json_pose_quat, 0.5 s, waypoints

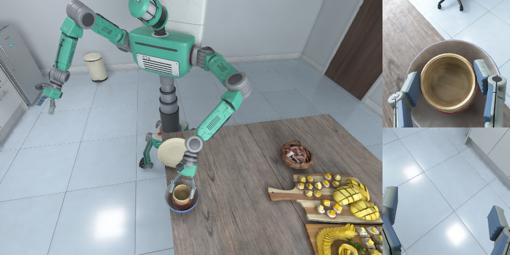R 624 -436 174, 71 -17 -68, -23 -97 0, 114. L 734 450 88, 74 7 -67, 9 -100 0, 75. Base. Camera 1098 629 860, -67 -26 -69, -38 92 2
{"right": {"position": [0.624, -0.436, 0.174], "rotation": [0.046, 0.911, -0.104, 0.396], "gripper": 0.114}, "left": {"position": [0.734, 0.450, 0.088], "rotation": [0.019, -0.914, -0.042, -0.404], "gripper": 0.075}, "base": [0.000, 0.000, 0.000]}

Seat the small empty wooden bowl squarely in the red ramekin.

{"right": {"position": [0.623, -0.436, 0.175], "rotation": [0.046, 0.912, -0.104, 0.395]}, "left": {"position": [0.734, 0.450, 0.084], "rotation": [0.038, -0.911, -0.084, -0.401], "gripper": 0.060}, "base": [0.000, 0.000, -0.001]}
